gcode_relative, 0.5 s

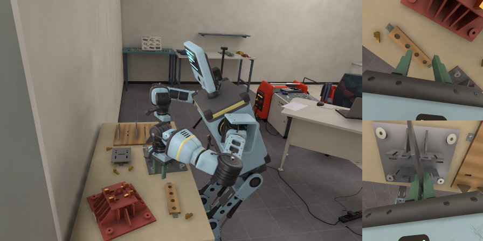R 394 -23 1019, -1 -1 -100, 38 -92 0, 6. L 441 355 1005, 0 0 -100, 57 -82 0, 44. Base. Camera 539 1297 1677, -17 -90 -40, -98 17 5

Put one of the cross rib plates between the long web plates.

T1 G91 G1 X-18.5 Y74.8 Z-21.2 A0.1 B-0.2 C-15.6 S0.0
